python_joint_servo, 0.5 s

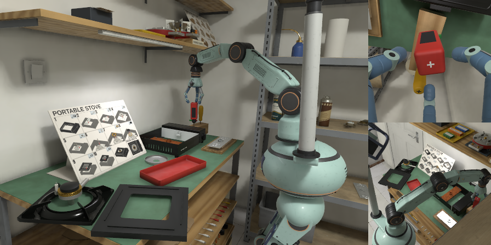R joints 24 47 51 1 77 -4, 596 -267 235, 0 -1 -100, 94 -34 0, 67, tips 0 -42 147, 36 21 146, -36 20 146. Torso joints 314. Base. Camera -70 1167 443, 45 -87 -22, -89 -46 4
arm.servo_j([0.421, 0.821, 0.897, 0.026, 1.344, -0.073])
arm.gripper.move(0.067)
arm.move_thumb(0.000, -0.042, 0.147)
arm.move_index(0.036, 0.021, 0.146)
arm.move_middle(-0.036, 0.020, 0.146)
torso.move(0.314)
base.move(0.000, 0.000, 0.000)

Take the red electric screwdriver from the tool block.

arm.servo_j([0.412, 0.859, 1.011, 0.026, 1.191, -0.208])
arm.gripper.move(0.068)
arm.move_middle(-0.036, 0.021, 0.147)
